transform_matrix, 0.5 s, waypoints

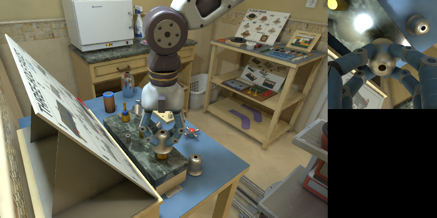R 813 -278 143, -1 0 -100, -77 64 1, 14, tips 19 -15 145, 18 16 146, -18 14 145, -18 -15 146. Base. Camera 1054 41 467, -52 -68 -52, -81 59 3
matrix: -0.636 -0.771 -0.014 0.813 -0.772 0.636 0.003 -0.278 0.007 0.013 -1.000 0.143; gripper: 0.014; thumb: 0.019 -0.015 0.145; index: 0.018 0.016 0.146; middle: -0.018 0.014 0.145; ring: -0.018 -0.015 0.146
base: 0.000 0.000 0.000

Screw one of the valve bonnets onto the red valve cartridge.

matrix: -0.643 -0.766 -0.014 0.813 -0.766 0.643 0.001 -0.277 0.009 0.012 -1.000 0.115; gripper: 0.000; thumb: 0.018 0.005 0.136; index: 0.019 -0.014 0.130; middle: -0.017 -0.014 0.131; ring: -0.017 0.015 0.130
